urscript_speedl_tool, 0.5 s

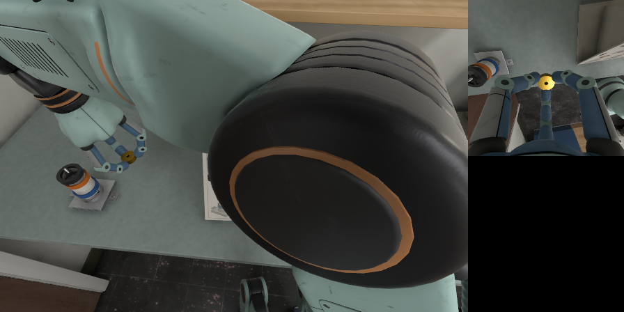R -218 348 260, 13 99 6, 76 -6 -64, 23, tips 0 -19 146, 18 9 146, -17 9 146. Base. Camera 1365, 0 80 60, 100 0 0

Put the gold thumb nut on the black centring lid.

speedl(in_tool([0.000, 0.000, 0.000, 0.00, 0.00, 0.00]), a=5)
rq_move(242)
set_thumb([0.000, 0.000, 0.000])
set_index([0.000, 0.000, 0.000])
set_middle([-0.003, -0.001, 0.001])
set_base([0.026, 0.148, -0.003])
